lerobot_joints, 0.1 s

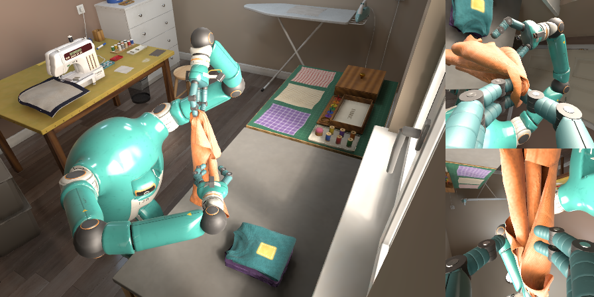R joints 125 61 -90 81 9 77 0, 462 1 367, -53 83 -15, -84 -54 1, 37, tips 0 -28 145, 12 26 146, -12 26 146. L joints 132 60 -27 97 -64 101 13, 384 53 530, 23 -63 -74, 16 -72 67, 0, tips 0 5 142, 12 -7 145, -12 -7 145. Torso joints 391. Base. Camera 905 -628 1066, -42 66 -62, 86 50 -5
{"right_j1.pos": 125.1, "right_j2.pos": 61.2, "right_j3.pos": -90.2, "right_j4.pos": 80.8, "right_j5.pos": 9.4, "right_j6.pos": 77.3, "right_j7.pos": -0.1, "right_grip.pos": 29, "right_thumb_x.pos": 0.0, "right_thumb_y.pos": -27.9, "right_thumb_z.pos": 145.0, "right_index_x.pos": 11.5, "right_index_y.pos": 26.3, "right_index_z.pos": 146.5, "right_middle_x.pos": -11.5, "right_middle_y.pos": 26.2, "right_middle_z.pos": 146.2, "left_j1.pos": 131.6, "left_j2.pos": 59.8, "left_j3.pos": -27.3, "left_j4.pos": 96.8, "left_j5.pos": -63.8, "left_j6.pos": 100.7, "left_j7.pos": 13.0, "left_grip.pos": 0, "left_thumb_x.pos": 0.0, "left_thumb_y.pos": 4.8, "left_thumb_z.pos": 142.3, "left_index_x.pos": 11.5, "left_index_y.pos": -7.5, "left_index_z.pos": 145.5, "left_middle_x.pos": -11.5, "left_middle_y.pos": -7.3, "left_middle_z.pos": 144.9, "t1.pos": 390.7, "forward.pos": 0.0, "left.pos": 0.0, "turn_left.pos": 0.0}

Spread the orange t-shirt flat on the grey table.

{"right_j1.pos": 124.5, "right_j2.pos": 60.1, "right_j3.pos": -90.1, "right_j4.pos": 80.5, "right_j5.pos": 9.1, "right_j6.pos": 76.5, "right_j7.pos": -0.7, "right_grip.pos": 30, "right_thumb_x.pos": 0.0, "right_thumb_y.pos": -27.4, "right_thumb_z.pos": 145.4, "right_index_x.pos": 11.5, "right_index_y.pos": 26.0, "right_index_z.pos": 146.1, "right_middle_x.pos": -11.5, "right_middle_y.pos": 26.1, "right_middle_z.pos": 146.2, "left_j1.pos": 131.6, "left_j2.pos": 59.8, "left_j3.pos": -27.3, "left_j4.pos": 96.8, "left_j5.pos": -63.8, "left_j6.pos": 100.7, "left_j7.pos": 12.9, "left_grip.pos": 0, "left_thumb_x.pos": 0.0, "left_thumb_y.pos": -9.8, "left_thumb_z.pos": 134.2, "left_index_x.pos": 11.5, "left_index_y.pos": 6.3, "left_index_z.pos": 139.1, "left_middle_x.pos": -11.5, "left_middle_y.pos": 5.1, "left_middle_z.pos": 138.7, "t1.pos": 390.8, "forward.pos": 0.0, "left.pos": -0.1, "turn_left.pos": 0.0}
